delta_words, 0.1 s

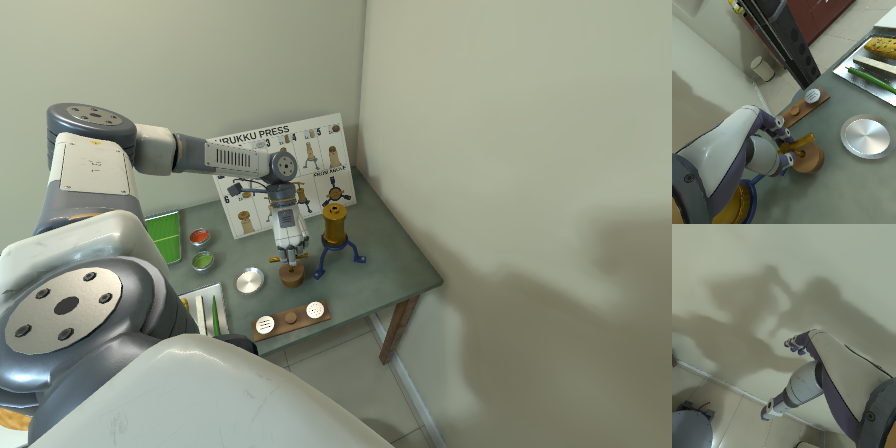R 306 169 -17, 0 100 0, 93 0 37, 96, tips 15 -12 123, 21 106 124, 4 106 125, -13 107 122, -28 104 102. L -121 584 426, 0 100 0, -26 0 97, 10, tips 15 -33 124, 23 -57 126, 6 -59 125, -10 -40 61, -21 -40 55. Base. Head 39 47. Camera 684, 0 74 68, 100 0 0

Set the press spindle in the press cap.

R near 1t500500500 L right 2 up 32 away 1 ccw 2 close 10t502484495i499510496m499508497r500500497l500500498 B500500500
